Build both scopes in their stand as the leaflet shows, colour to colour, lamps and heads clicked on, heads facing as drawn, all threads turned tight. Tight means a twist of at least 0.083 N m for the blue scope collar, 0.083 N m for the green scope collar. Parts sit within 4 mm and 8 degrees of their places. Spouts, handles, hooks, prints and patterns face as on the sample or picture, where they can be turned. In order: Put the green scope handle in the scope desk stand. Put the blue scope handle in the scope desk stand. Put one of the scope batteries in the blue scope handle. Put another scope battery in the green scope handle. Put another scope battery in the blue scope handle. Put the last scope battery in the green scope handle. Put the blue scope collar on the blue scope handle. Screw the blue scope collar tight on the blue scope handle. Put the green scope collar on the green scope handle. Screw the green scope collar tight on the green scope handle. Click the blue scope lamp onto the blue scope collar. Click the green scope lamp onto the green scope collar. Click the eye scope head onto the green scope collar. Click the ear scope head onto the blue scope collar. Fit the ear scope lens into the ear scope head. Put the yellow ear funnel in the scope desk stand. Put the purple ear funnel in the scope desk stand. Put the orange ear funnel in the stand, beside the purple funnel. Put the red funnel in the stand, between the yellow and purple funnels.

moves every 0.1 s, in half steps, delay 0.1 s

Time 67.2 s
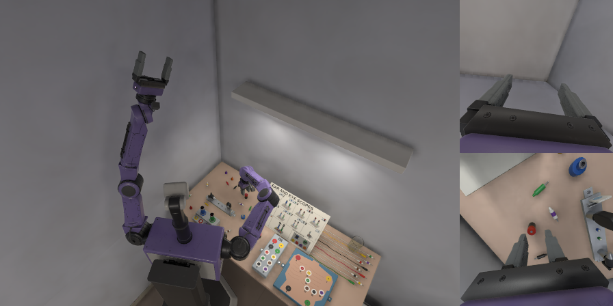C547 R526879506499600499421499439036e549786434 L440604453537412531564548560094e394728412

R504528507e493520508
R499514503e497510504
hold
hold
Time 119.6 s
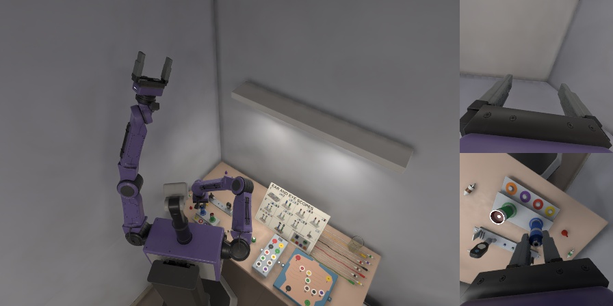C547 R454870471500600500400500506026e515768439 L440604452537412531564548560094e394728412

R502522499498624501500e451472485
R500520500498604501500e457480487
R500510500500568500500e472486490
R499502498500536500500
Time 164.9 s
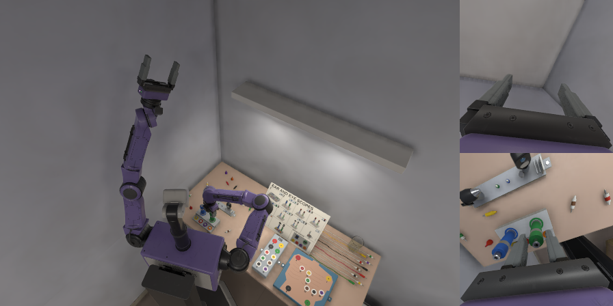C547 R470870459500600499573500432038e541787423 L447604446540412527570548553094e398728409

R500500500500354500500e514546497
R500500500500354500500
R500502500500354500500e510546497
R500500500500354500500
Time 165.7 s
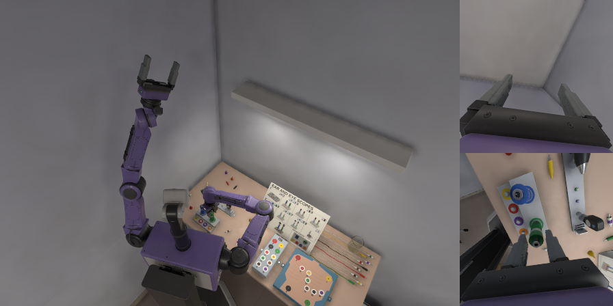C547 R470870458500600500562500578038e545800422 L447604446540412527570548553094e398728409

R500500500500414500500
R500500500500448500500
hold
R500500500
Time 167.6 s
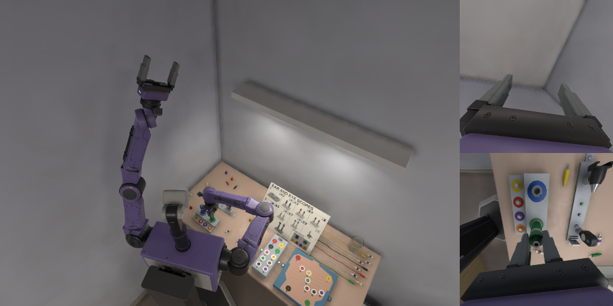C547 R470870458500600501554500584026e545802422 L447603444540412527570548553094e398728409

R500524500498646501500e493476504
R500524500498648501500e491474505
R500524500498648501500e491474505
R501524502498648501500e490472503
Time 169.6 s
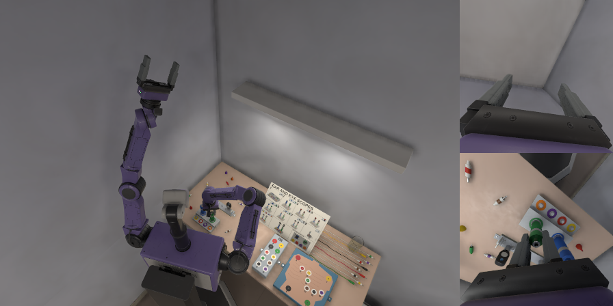C547 R470870459500600501400500496026e529768422 L447604444540412527570548553094e397728409

R502522499498646501500e442464492
R500522500498646501500e438466490
R500522500498644501500e436470491
R500522500498630501500e441476491
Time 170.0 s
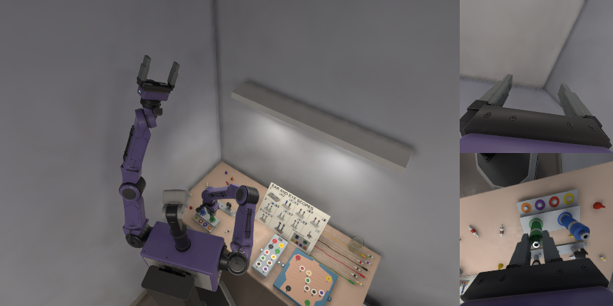C547 R470870459500600500429500570026e520760420 L447604444540412527569548553094e397728409

R500520500498608501500e448482491
R500510500500572500500e467486493
R500502500e486490494
R500500500e495494496
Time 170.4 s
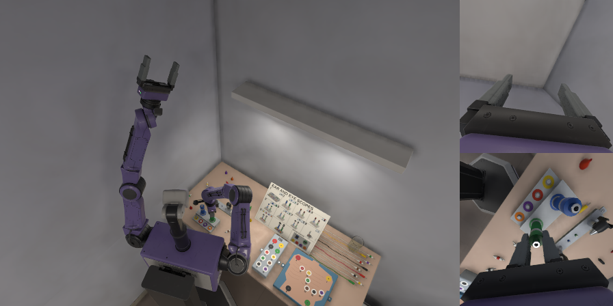C547 R470870458500600500477500597026e512756418 L447604445540412527570548553094e398728409

Re499498498
R500500500
hold
hold
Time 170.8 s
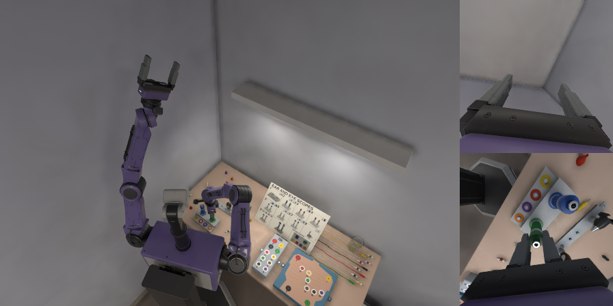C547 R470870459500600500480500598026e512755417 L447604446540412527570548553094e398728409

hold
R500500500500500500512
hold
hold
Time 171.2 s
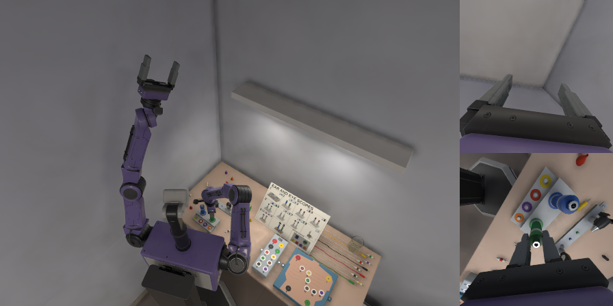C547 R470870459500600500480500598038e512755417 L447604446540412527570548553094e398728408

hold
R500500500500476500500
R500500500500434500500
R500500500500394500500
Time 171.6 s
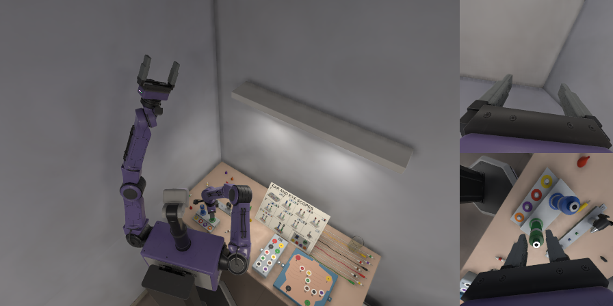C547 R470870458500600500474500597038e512755417 L447604445540412527570548553094e398728408

R500500500500372500500e559536518
R502502499500362500500
R501502502500360500500
R501500502500360500500e558548515
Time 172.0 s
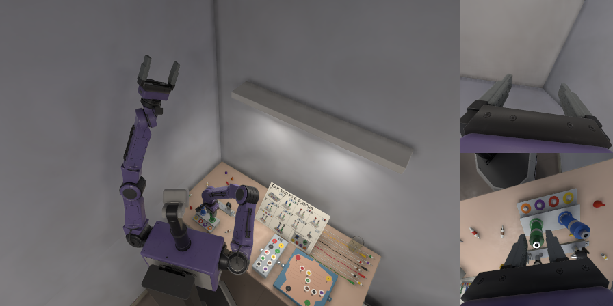C547 R470870458500600500418500557038e520760420 L447604445540412527569548553094e398728409

R500500500500360500500
R500500500500368500500e550550510
R500500500500386500500
R500500500500416500500
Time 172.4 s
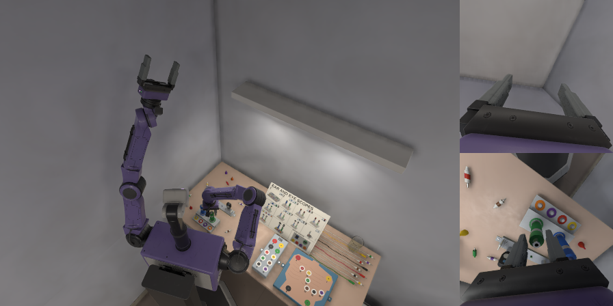C547 R470870458500600500401500483038e529767422 L447604446540412527569548553094e397728409

R500500500500450500500
hold
hold
hold
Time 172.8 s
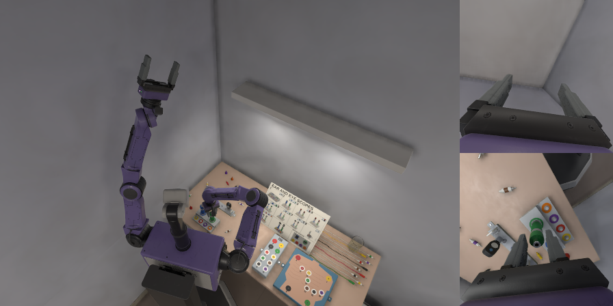C547 R470870459500600500410500456038e532771422 L447604445540412527570548553094e398728409

hold
R500500500500500500462
hold
hold
hold
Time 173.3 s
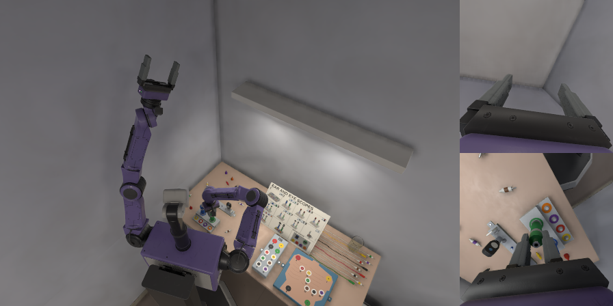C547 R470870459500600500411500455026e532771422 L447604445540412527570548553094e398728409

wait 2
R500512500
R500520500500508500500
R500522500500544500500e487500505
R500522500500588500500e476484501
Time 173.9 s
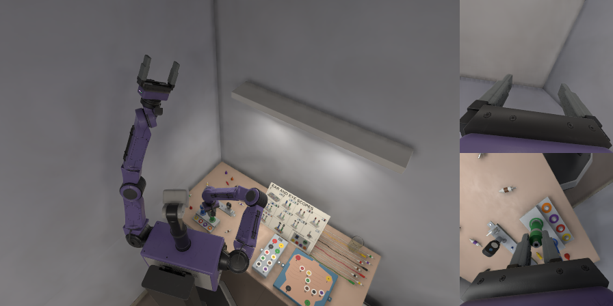C547 R470870459500600500409500457025e531771423 L447603445540412527570548553094e398728409

R502522499501620502500e465474498
R503522501499636503500e457466496
R503522501499642503500e449464493
R501522502498638501500e446466492
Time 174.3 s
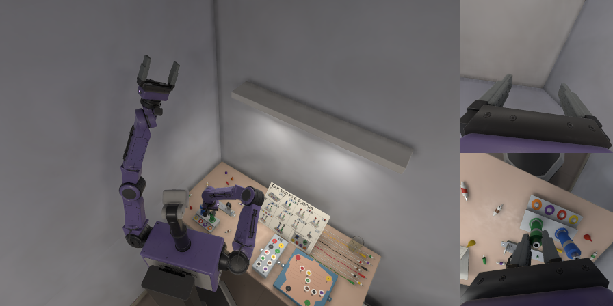C547 R470870458500600501402500519025e527766422 L447603444540412527570548553094e397728409

R499502503500460500500e514514504
hold
hold
R502502504
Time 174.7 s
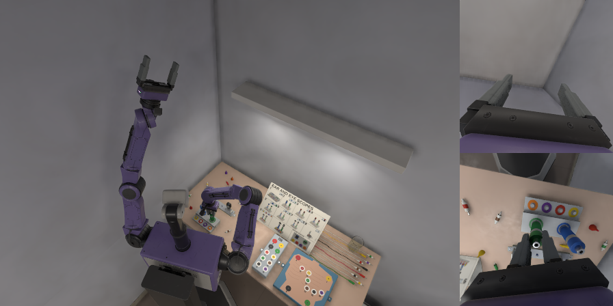C547 R470870459501600500403501522025e524764421 L447604445540412527570548553094e397728409

hold
hold
R499512503
R499524503
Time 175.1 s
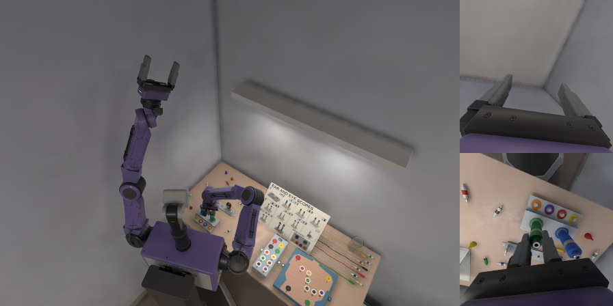C547 R470870459501600500401501512025e527766422 L447604445540412527570548553094e397728409

R501528502501504502500
R501528502501512502500
R501528502500518500500
R499528503498522501500
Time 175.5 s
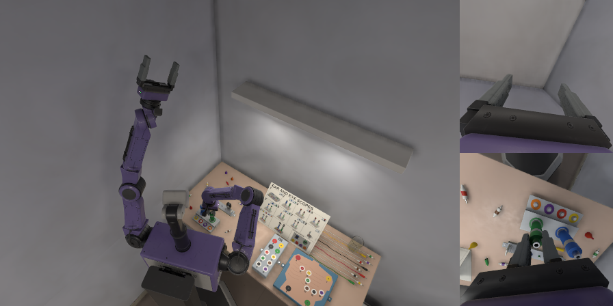C547 R470870459501600501401500515025e526765422 L447603444540412527570548553094e397728409

R501528502498520501500
R500502504500500500500
hold
hold
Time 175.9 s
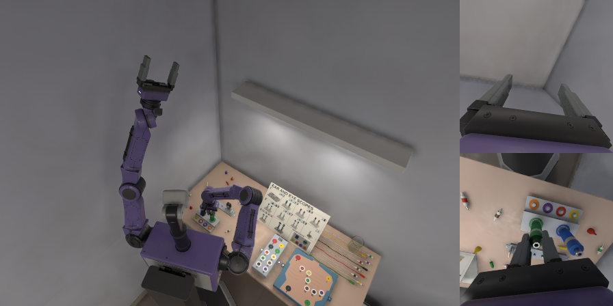C547 R470870459501600501402501521025e525764421 L447604444540412527570548553094e397728409

hold
hold
R500500500500500500500 L500500500
hold
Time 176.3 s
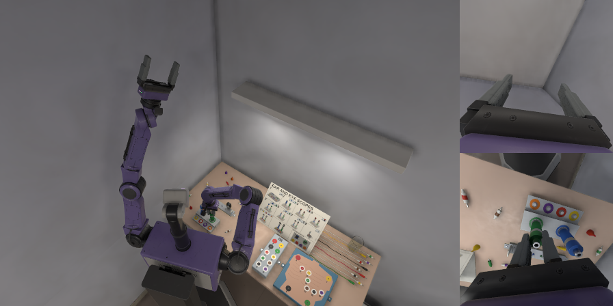C547 R470870459501600500402501519025e525764421 L447604445540412527570548553094e397728409

hold
hold
hold
R501502502501500502516
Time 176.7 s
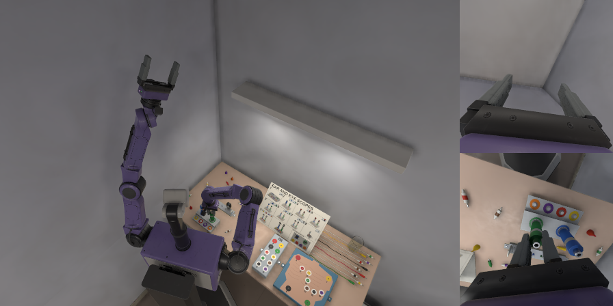C547 R470870459501600500402501519025e525764421 L447604446540412527569548553094e397728409

R499504503
hold
R501502502501498502500
R500500500
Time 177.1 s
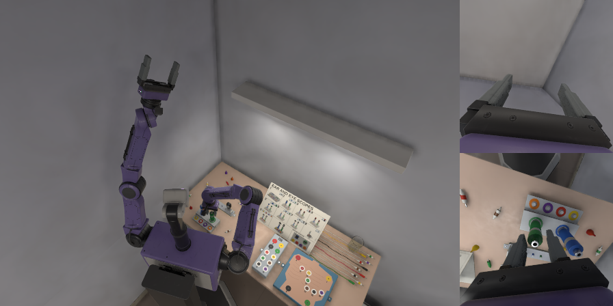C547 R470870459500600500402500519041e525765421 L447604446540412527570548553094e397728409

hold
hold
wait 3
R500480500
R500462504
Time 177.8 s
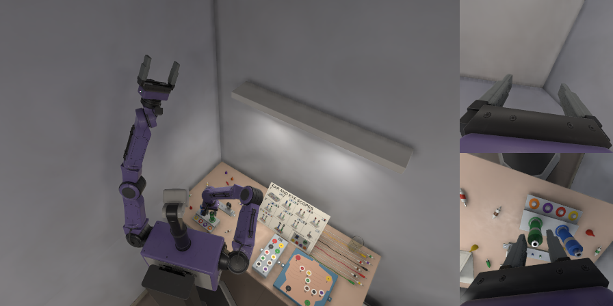C547 R470870459500600501402500518041e525765421 L447604446540412527570548553094e397728410

R498460526500490500500
R496474552500478500500e503522510
R497506576500466500500e496554527
R501536588500460500500e490576537
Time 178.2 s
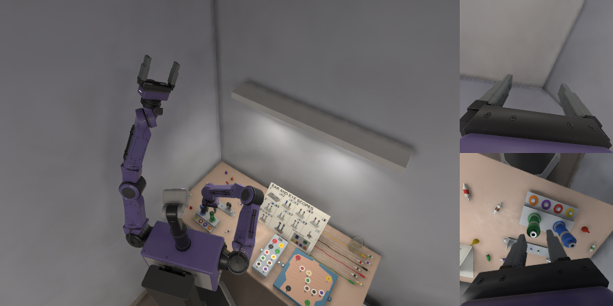C547 R470865463500600501401500514041e526764421 L447604445540412527570548553094e397728410

R514558587500456500500e492586536
R530568582500456500500e496588531
R548572574502456499500e508586523
R563572564502456499500e517580516 Le496500505
